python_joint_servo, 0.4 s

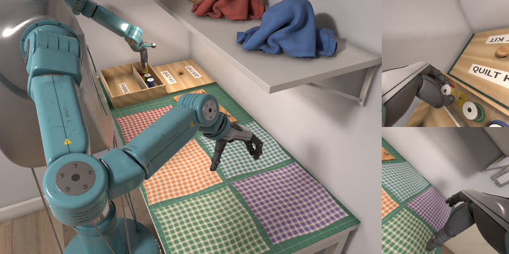R joints -21 67 17 126 50 -62 31, 383 -403 1030, 0 0 -100, 100 0 0, 96, tips 15 -12 123, 21 106 124, 4 106 125. L joints 64 68 -100 83 37 -59 113, 429 557 882, 0 1 -100, -38 -93 -1, 23, tips 14 -27 124, 21 -64 125, 4 -66 126. Torso joints 422. Base. Camera 53 -920 1587, 31 74 -59, 91 -41 -4
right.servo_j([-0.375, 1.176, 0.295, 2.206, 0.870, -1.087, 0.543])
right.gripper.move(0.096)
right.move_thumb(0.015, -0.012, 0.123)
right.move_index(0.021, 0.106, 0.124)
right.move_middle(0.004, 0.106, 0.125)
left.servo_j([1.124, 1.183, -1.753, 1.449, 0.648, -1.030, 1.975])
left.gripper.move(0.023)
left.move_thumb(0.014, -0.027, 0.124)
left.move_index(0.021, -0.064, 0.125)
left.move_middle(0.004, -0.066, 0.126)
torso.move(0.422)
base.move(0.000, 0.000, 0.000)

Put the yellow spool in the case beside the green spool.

left.servo_j([1.119, 1.176, -1.755, 1.440, 0.648, -1.032, 1.973])
left.gripper.move(0.008)
left.move_thumb(0.014, -0.036, 0.122)
left.move_index(0.020, -0.060, 0.124)
left.move_middle(0.004, -0.062, 0.124)
